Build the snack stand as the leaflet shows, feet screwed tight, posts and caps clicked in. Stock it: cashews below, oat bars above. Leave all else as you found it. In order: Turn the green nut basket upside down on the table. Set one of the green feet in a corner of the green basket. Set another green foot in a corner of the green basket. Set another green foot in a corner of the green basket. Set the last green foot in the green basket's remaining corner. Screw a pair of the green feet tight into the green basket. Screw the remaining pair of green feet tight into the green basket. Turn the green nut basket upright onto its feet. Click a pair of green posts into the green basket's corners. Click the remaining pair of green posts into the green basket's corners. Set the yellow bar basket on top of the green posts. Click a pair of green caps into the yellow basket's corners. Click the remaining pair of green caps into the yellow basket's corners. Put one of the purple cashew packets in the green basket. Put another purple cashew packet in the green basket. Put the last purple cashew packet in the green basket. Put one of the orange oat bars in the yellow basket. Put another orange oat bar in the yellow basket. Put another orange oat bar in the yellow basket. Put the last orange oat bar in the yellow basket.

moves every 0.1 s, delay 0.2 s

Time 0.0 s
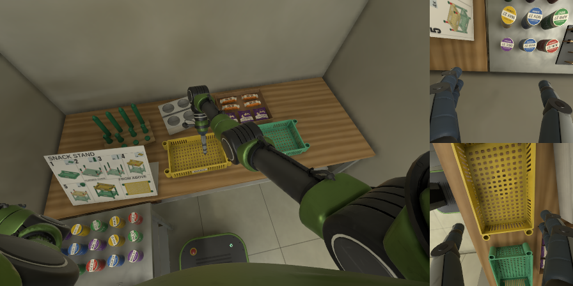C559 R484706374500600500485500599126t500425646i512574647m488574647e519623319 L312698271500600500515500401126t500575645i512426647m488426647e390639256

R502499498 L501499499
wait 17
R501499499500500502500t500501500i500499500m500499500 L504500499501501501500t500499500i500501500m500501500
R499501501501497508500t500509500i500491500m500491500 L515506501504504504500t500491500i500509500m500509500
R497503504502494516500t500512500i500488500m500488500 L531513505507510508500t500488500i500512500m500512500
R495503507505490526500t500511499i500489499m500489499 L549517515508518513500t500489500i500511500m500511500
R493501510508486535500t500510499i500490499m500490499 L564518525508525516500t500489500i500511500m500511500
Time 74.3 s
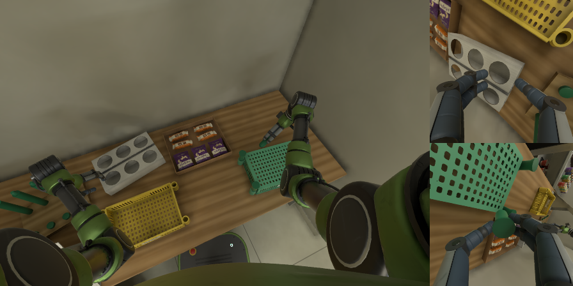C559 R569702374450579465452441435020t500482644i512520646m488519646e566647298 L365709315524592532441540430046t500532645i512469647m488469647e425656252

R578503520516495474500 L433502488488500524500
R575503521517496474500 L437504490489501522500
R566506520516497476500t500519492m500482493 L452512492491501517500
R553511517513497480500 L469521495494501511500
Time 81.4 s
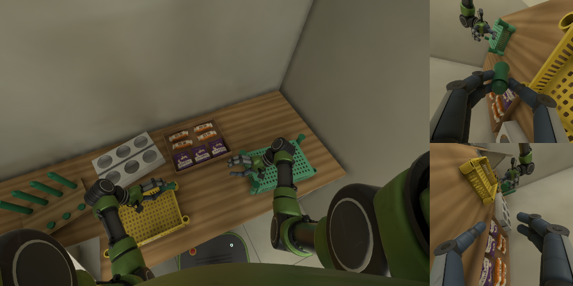C559 R512706332402512485484405528053t500465645i512534646m488534646e554659262 L450706313587527541489592462017t500517644i512481647m488485646e450659226

R443509472496496507500 L548511508504504483500
R463507481 L531508505502502489500
R480505489
R492502495
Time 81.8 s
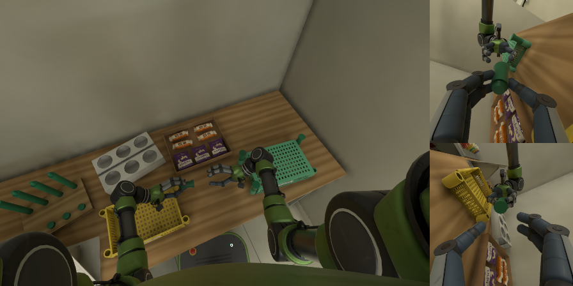C559 R493708322402503480491406531053t500465645i512534646m488534646e552659259 L467709316593506537507594468017t500517644i512481647m488485646e448659227

R498500498500500501500
hold
R500500499
hold
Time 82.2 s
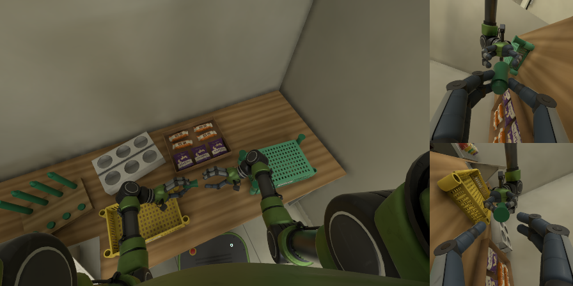C559 R491709321402502480492406532053t500465645i512534646m488534646e552659258 L469709316593504537509594468017t500517644i512481647m488485646e447659227

R496501498500499501500
R490502497499498503500
R482502495499498504500
R474502493499498505500
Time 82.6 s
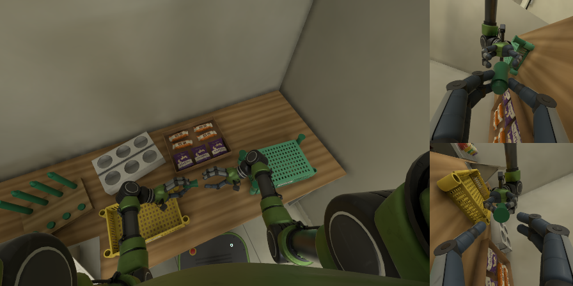C559 R489709321402500479493406532053t500465645i512534646m488534646e552659259 L469709316593504537509594468017t500517644i512481647m488485646e447659227

R472501492499498504500t500505500i500495500m500495500
R475500493
R482499495 Lt500480492i500522491
R490499497t500504500i500496500m500496500
